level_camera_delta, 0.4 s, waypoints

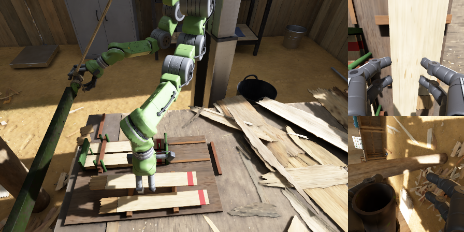R -493 620 901, -82 50 -30, 47 87 17, 73, tips 18 -46 147, 18 42 146, -18 42 146, -18 -45 146. L -90 638 363, 0 100 -1, 4 -1 -100, 46, tips 18 31 146, 18 -31 146, -18 -31 146, -18 31 146. Base. Camera 1438, 0 69 72, 100 0 0

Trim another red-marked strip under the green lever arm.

R500505501500500500499t500501500i500500500m500500500r500502500 L458468589501511500485t500494499i500510498m500509498r500491498 B500500500
